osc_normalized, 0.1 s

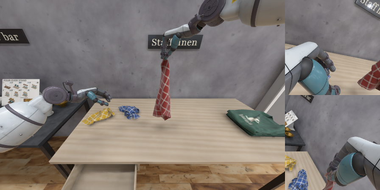R 786 -129 1410, 26 23 -94, 72 60 35, 0, tips 21 50 153, 30 64 155, 4 61 153. L 724 227 1148, 2 -82 -57, -100 -3 1, 41, tips 21 -27 153, 30 -89 154, 6 -88 154. Base. Head 0 29. Camera 204 0 1475, 88 0 -48, 0 -100 0

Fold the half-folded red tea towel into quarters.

[0.000, 0.000, 0.000, 0.000, 0.000, 0.000, 1.00, 0.000, 0.000, 0.000, 0.000, 0.000, 0.000, 0.000, 0.000, 0.000, 0.000, 0.000, 0.000, 0.000, 0.000, 0.000, 0.32, 0.000, 0.000, 0.000, 0.000, 0.000, 0.000, 0.000, 0.000, 0.000, 0.000, 0.000, 0.000, 0.000, 0.000]
